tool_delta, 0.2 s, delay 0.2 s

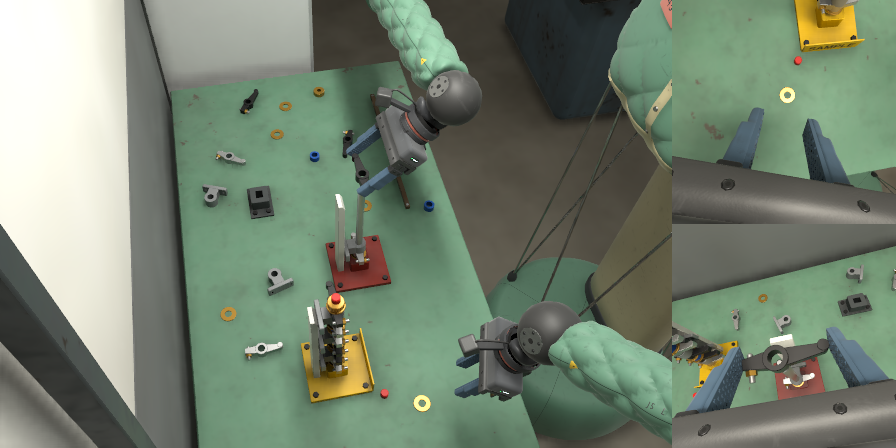R 43 920 764, -70 70 -13, -19 0 98, 81. L 209 1040 431, -42 90 7, 15 0 99, 40. Base. Camera 1981, 0 82 58, 100 0 0

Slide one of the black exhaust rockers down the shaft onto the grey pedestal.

R492499507500500500490 L500500500500500500500 B500500500
